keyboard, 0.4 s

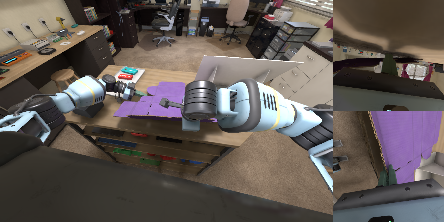R 77 369 257, 2 92 40, 6 -40 91, 3. L -134 476 509, 87 49 5, -6 0 100, 0. Base. Head 12 51. Camera 503, 0 78 63, 100 0 0

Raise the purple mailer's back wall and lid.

R> f10 s3 x2 L> d39 f3 s2 e5 l5
